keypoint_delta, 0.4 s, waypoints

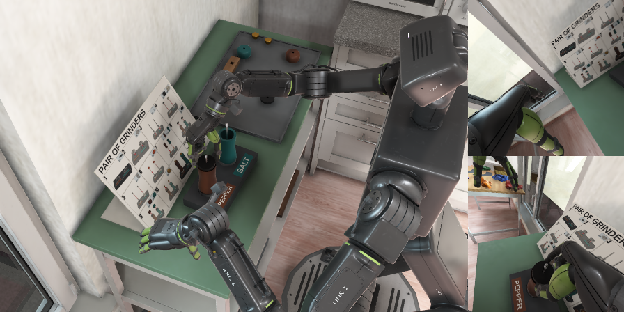R -79 1135 882, 16 93 -34, -91 0 -40, 30, tips 15 16 124, 15 78 125, 6 45 63, -10 43 56, -22 41 51. L -142 1060 570, 0 100 0, 93 0 -36, 96, tips 15 12 123, 21 -106 124, 4 -106 125, -13 -107 122, -28 -104 102. Base. Camera 2085, 0 78 62, 100 0 0

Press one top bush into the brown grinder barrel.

R499488499506500503495499498t500496500i500503500m500499505r500498503l500500502 L500500500500500500500500500 B500500500
